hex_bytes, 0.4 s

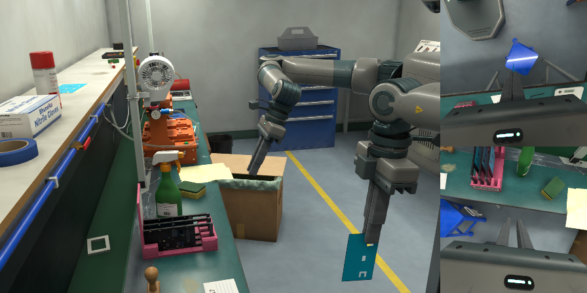R 85 484 1145, -40 92 -6, -13 0 99, 17. L 268 411 643, -7 100 2, 13 3 -99, 0. Base. Camera 632, -1 33 94, 100 3 0

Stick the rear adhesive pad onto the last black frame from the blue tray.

68DC727557F87C0816DDD8017FC7FE800800800FFF800800800
